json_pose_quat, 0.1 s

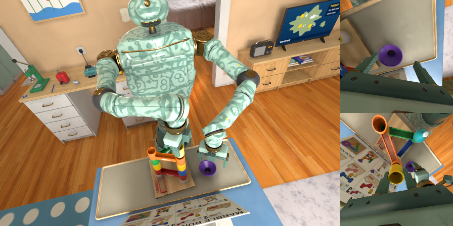R 531 -6 288, 0 -1 -100, -83 55 0, 36. L 515 134 107, 0 1 -100, 52 85 1, 98. Base. Camera 883 -35 814, -72 4 -69, 18 98 -13
{"right": {"position": [0.531, -0.006, 0.288], "rotation": [0.004, 0.474, -0.881, 0.005], "gripper": 0.036}, "left": {"position": [0.515, 0.134, 0.107], "rotation": [0.000, 0.271, 0.963, 0.004], "gripper": 0.098}, "base": [0.000, 0.000, 0.000]}

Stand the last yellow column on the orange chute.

{"right": {"position": [0.530, -0.006, 0.281], "rotation": [0.007, 0.474, -0.881, 0.003], "gripper": 0.026}}
